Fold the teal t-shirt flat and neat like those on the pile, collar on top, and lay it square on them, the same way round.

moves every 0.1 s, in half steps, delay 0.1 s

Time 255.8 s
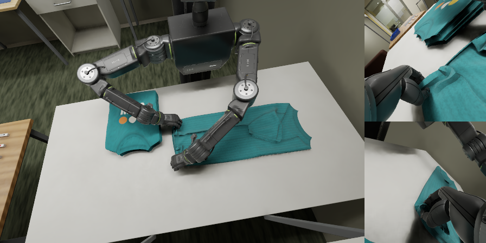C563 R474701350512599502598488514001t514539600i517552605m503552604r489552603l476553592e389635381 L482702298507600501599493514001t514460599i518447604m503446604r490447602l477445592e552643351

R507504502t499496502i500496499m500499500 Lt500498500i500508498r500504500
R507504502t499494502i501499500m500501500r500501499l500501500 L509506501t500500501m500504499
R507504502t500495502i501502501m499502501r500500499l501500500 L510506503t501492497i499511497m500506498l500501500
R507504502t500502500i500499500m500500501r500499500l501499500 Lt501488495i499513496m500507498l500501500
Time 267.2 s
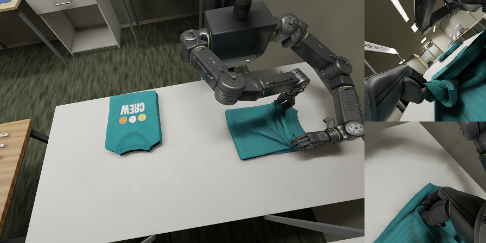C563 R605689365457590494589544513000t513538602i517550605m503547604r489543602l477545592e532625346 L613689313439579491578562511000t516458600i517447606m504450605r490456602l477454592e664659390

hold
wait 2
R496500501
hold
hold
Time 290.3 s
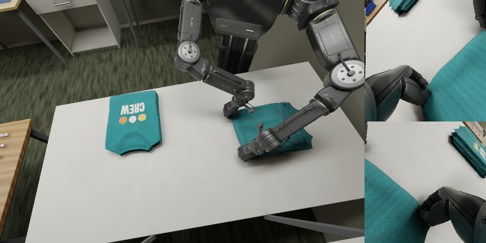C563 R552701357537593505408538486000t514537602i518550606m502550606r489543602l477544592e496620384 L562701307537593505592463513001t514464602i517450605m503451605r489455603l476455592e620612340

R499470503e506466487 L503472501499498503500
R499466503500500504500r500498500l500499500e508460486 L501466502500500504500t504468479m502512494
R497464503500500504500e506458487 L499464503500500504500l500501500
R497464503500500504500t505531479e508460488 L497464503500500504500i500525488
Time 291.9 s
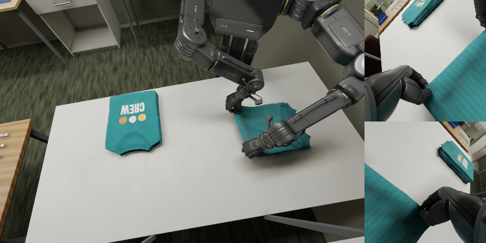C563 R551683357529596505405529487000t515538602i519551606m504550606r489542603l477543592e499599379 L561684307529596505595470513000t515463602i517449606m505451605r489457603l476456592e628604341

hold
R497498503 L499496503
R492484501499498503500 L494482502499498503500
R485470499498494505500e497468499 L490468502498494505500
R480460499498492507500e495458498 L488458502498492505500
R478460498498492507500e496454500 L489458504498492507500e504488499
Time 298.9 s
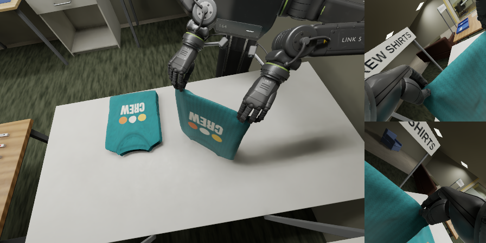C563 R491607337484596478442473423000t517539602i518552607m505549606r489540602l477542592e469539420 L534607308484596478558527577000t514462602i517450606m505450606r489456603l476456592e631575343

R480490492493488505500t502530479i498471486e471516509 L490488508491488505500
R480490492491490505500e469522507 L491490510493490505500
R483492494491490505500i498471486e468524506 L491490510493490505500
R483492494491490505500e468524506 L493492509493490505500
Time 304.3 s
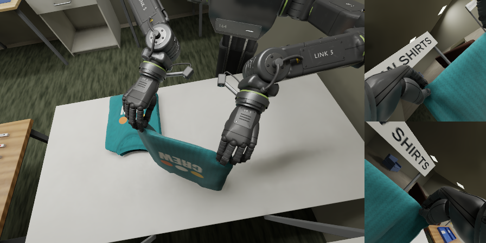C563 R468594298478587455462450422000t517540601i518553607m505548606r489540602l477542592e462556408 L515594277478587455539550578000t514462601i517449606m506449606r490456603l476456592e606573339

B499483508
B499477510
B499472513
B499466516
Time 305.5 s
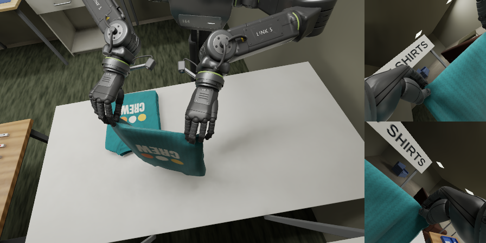C563 R447594303485587452475450417000t518540601i518553607m505548606r489540602l477542592e425556410 L497594290486587452525550583000t513462602i517449606m506449606r490456603l476456592e578573365

B500432531
B499432532
B499431533
B499430533
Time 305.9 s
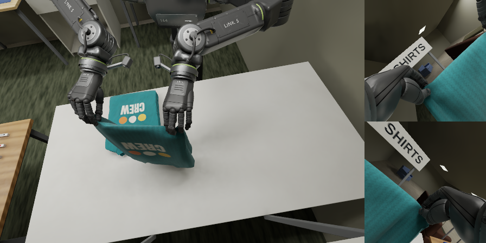C563 R434594304490587451483450415000t518540601i518553607m505548606r489540602l477542592e403556408 L485594296490587451517550585000t513462602i517449606m506449606r490456603l476456592e560573378

B499431532
B499432531
B500433531
B500435530
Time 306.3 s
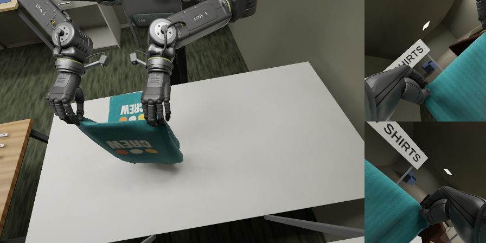C563 R421594304495587450492450414000t518540601i517553607m505548606r489540602l477542592e380556405 L473594301495587451509550586000t513462602i517449606m506449606r490456603l476456592e539573390

B499437529
B499440528
B499444526
B499448524
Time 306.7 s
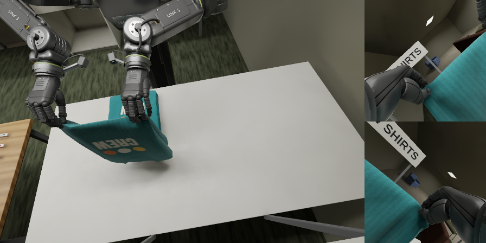C563 R409594303499587450499450413000t518540601i517553607m505547606r489540602l477542592e359556399 L461594304500587450501550587000t513462602i517449606m506449606r490456603l476456592e519573399

B499452522
B499457520
B499462518
B499467516
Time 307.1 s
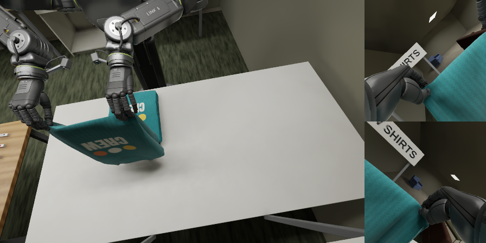C563 R401594301503587450505450414000t519540601i517553607m505547606r489540602l477542592e344556394 L452594306503587450496550587000t513462602i517449606m506449606r490456603l476456592e503573405

B499473513
B500479510
B500485507
B500491504
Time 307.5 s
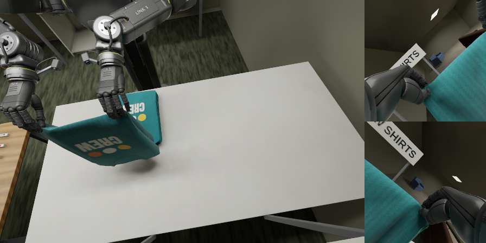C563 R396594300505586450508450414000t519540601i517553607m505547606r489540602l477542592e335556391 L448594307505587450492550586000t513462602i517449606m506449606r490456603l476456592e494573408

hold
hold
hold
hold
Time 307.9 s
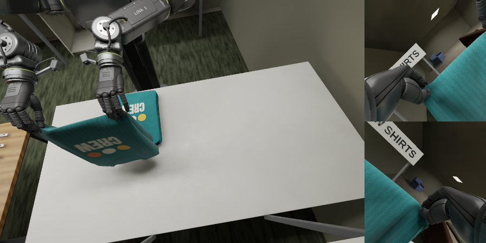C563 R396594300505587450509450414000t519540601i517553607m505547606r489540602l477542592e333556390 L448594307505587451492550586000t513462602i517449606m506449606r490456603l476456592e492573408

hold
hold
hold
hold
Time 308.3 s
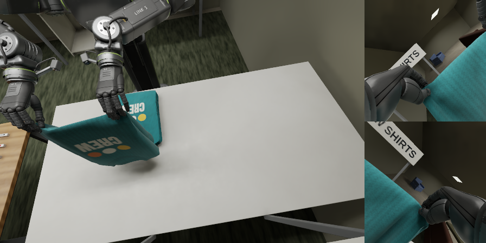C563 R396594300505587450508450414000t519540601i517553607m505547606r489540602l477542592e333556390 L447594307505587451492550586000t513462602i517449606m506449606r490456603l476456592e492573408

hold
hold
hold
hold
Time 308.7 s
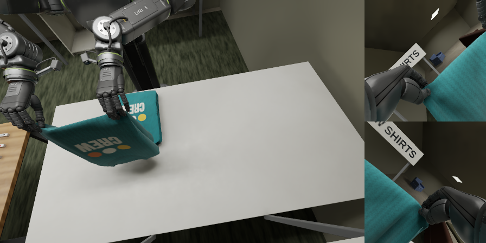C563 R396594300505587450509450414000t519540601i517553607m505547606r489540602l477542592e333556390 L448594307505587451492550586000t513462602i517449606m506449606r490456603l476456592e492573408

hold
hold
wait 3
Re499514492
R501498504e486544480
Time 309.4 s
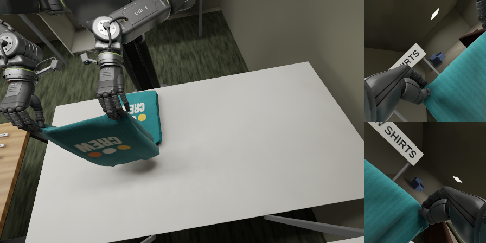C563 R396594300505587450509450414000t519540601i517553607m505547606r489540602l477542592e333556390 L448594307505587451492550586000t513462602i517449606m506449606r490456603l476456592e492573408

Re476570470
Re477590466
Re482596468
Re491600471
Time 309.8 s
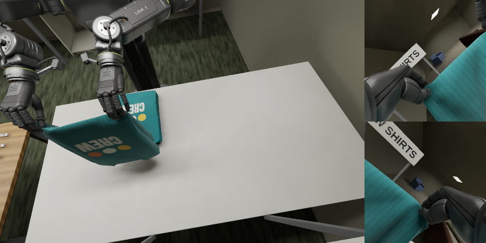C563 R397594300505587450509450414000t519541601i517553607m505547606r489540602l477542592e330565386 L448594307505587451492550586000t513462602i517449606m506449606r490456603l476456592e492573408

Re498596477
Re508596480
Re517596483
Re527598486
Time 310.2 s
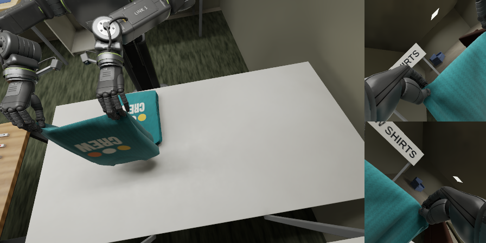C563 R397594300505587450509450414000t519541601i517553607m505547606r489540602l477542592e328582382 L448594307505587451492550586000t513462602i517449606m506449606r490456603l476456592e492573408

Re537598490 Le497506497
Re547592493
Re555588499
Re565586503
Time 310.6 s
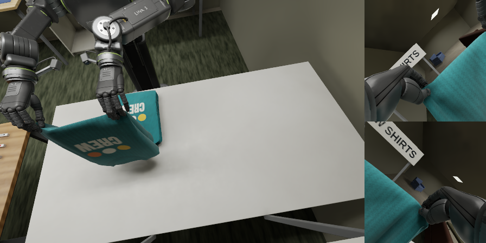C563 R396594300505587451509450414000t519541601i517553607m505547606r489540602l477542592e334598380 L448594307505587451492550586000t513462602i517449606m506449606r490456603l476456592e492573408

Re576582508
R501504497e572564509 L501502497
R505514485e552538508 L506510487498500501500
R509520478496502501500 L511518477
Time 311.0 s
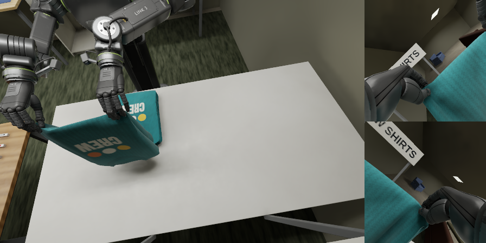C563 R396594300505587451509450414000t519541601i517553607m505547606r489540602l477542592e345612381 L448594307505587451492550586000t513462602i517449606m506449606r490456603l476456592e492573408

R510522475 L510522475496500500500
R511522477496500500500 L509524478
R508522482 L509522484
R508522486 L508522488497498499500
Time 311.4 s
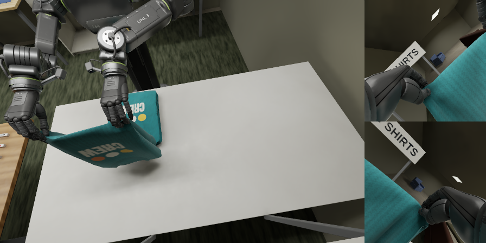C563 R398598295504586449508449414000t519541601i517553607m505547606r489540602l477542592e349615381 L449598302505586449492551586000t513462602i517449606m506449606r490456603l476456592e491576406

R505522492497500499500 L507524491
R504522494496500500500 L504522494496500500500
R503524497 L503524497
R500524500 L501524502
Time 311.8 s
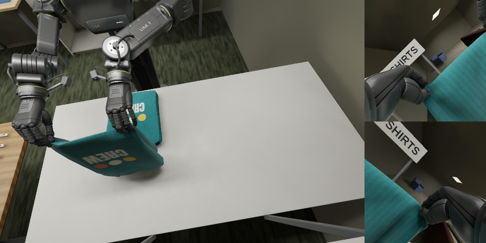C563 R399602292505585448508448415000t519541601i517553607m505547606r489540602l477542592e350616382 L451603300505585448492552585000t513462602i517449606m506449606r490456603l476456592e490579405

R500522504497500499500 L500522504498500501500
R497522510 L498522511e502510499
R496524517497500499500 L497522516498500501500e504508500
R495524521 L497522520497500499500
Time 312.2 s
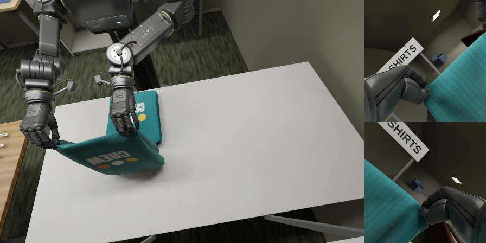C563 R400607292505585447508447416000t519541601i517553607m505547606r489540602l477542592e349620383 L451607300505585447492553584000t513462602i517449606m506449606r490456603l476456592e491582405

R495524526498500501500 L496524525
R495522527 L495524527497500499500
R496522529497500499500 L497522531
R496522534497500499500 L494522536498500501500
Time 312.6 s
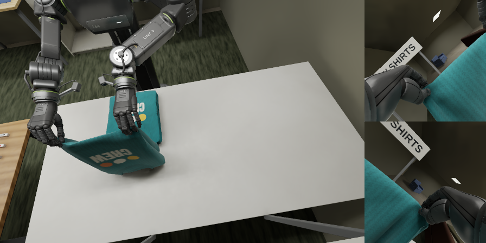C563 R399611296505584446509446416000t519541601i517553607m505547606r489540602l477542592e347625385 L451611303505584446492554584000t513462602i517449606m506449606r490456603l476456592e494583406

R492522541 L494522541498500501500
R492522546498500501500 L492520546496500501500
R491520550497500499500 L491520550
R491522550 L492522552497500499500e521508516
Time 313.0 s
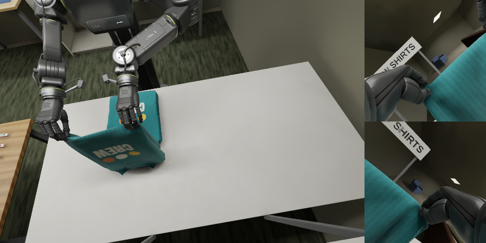C563 R398615302506583445508444417000t519541601i517553607m505547606r489540602l477542592e344631388 L450616310505583445492556583000t513462602i517449606m506449606r490456603l476456592e498586409

R491524550496500500500 L494524551497500499500
R493526550 L491526550497500499500
R491528550496500501500 L492528548496500500500
R492530548496500500500e476530526 L492532548
